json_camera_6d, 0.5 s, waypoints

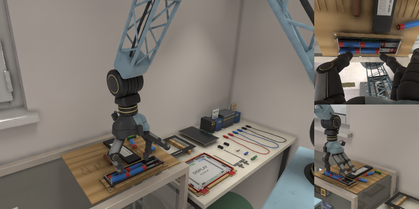R -79 190 707, 5 94 35, 78 -26 57, 79, tips 0 -53 177, 30 125 157, 0 50 178, -30 125 157. Camera 465, 1 -95 -31
{"arm": {"position": [-0.079, 0.190, 0.707], "rotation": [-0.625, -0.244, 0.742, 0.779, -0.258, 0.572], "gripper": 0.079, "thumb": [0.000, -0.053, 0.177], "index": [0.030, 0.125, 0.157], "middle": [0.000, 0.050, 0.178], "ring": [-0.030, 0.125, 0.157]}}

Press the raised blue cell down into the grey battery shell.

{"arm": {"position": [-0.098, 0.207, 0.696], "rotation": [-0.625, -0.243, 0.742, 0.778, -0.261, 0.571], "gripper": 0.078, "thumb": [0.000, -0.052, 0.176], "index": [0.030, 0.125, 0.157], "middle": [0.000, 0.049, 0.178], "ring": [-0.030, 0.125, 0.157]}}
